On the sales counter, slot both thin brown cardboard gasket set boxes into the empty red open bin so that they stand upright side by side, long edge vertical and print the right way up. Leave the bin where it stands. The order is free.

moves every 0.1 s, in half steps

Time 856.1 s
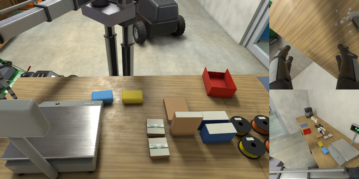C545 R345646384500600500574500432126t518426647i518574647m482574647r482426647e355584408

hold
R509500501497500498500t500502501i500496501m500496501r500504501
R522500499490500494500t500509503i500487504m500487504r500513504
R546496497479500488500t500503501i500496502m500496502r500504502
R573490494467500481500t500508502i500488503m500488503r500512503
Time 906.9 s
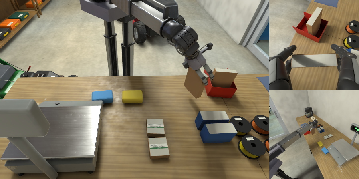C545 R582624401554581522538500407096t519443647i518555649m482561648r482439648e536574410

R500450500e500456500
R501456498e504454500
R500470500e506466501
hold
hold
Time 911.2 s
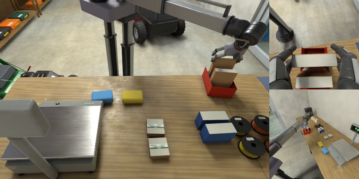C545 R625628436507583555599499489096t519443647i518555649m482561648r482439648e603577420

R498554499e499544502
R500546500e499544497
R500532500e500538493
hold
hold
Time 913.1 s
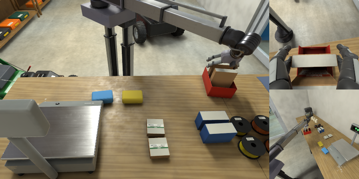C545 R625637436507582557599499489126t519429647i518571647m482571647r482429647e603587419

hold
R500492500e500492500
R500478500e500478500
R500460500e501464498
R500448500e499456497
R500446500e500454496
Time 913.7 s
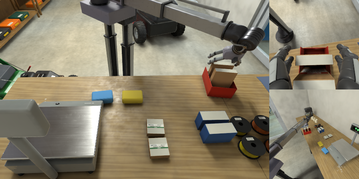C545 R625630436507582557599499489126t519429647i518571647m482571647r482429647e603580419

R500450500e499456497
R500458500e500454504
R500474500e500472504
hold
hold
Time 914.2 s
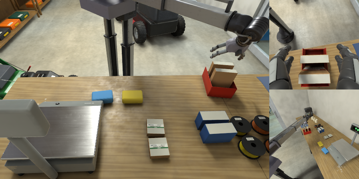C545 R625622436507582557599499489126t519429647i518571647m482571647r482429647e603571419

hold
hold
R497500501t500499500m500501500r500499500
R490500506t500497500i500503500m500503500r500497500
R476500514
R454500524500502500500
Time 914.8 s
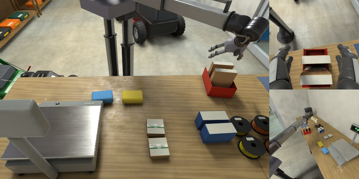C545 R622622437507582557599499489126t519426646i518574647m482574647r482426646e600571420

R435500532
R422500538500504500500
R419500539500504500500
R422500538500504500500
R429500535500504500500
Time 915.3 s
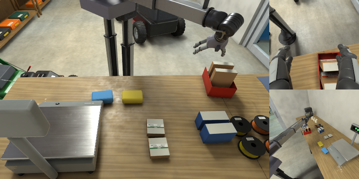C545 R603622446509582556599499485126t519426646i518574647m482574647r482426647e580571430

R447500527
R464500518
R484500507
hold
hold
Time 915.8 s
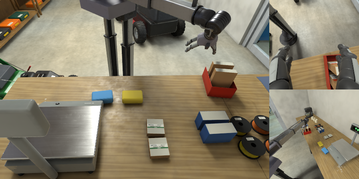C545 R595622450510582556599499484126t519426646i518574647m482574647r482426647e572571435

R482500492500504500500
R462500482500506500500
R441500475500508500500
R434500471500510500500
R442500476500508500500
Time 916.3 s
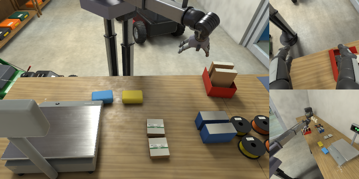C545 R582622445514582555597499478126t519426646i518574647m482574647r482426647e560571431

R465500484500504500500
R483500493
hold
R500500500
hold
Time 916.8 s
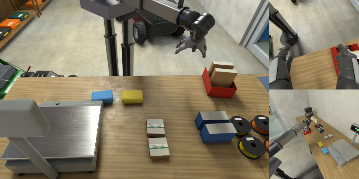C545 R579622443514582555597499477126t519426646i518574647m482574647r482426647e555571429

hold
R500500500
hold
hold
hold
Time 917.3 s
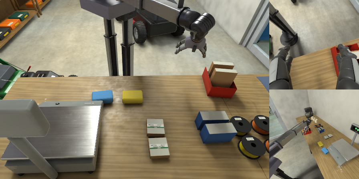C545 R579622443514582555597499477126t519426646i518574647m482574647r482426647e555571429

hold
hold
hold
hold
hold
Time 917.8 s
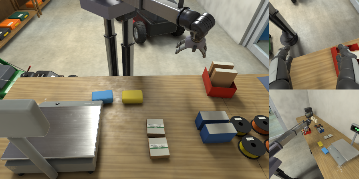C545 R579622443514582555597499477126t519426646i518574647m482574647r482426647e555571429

done
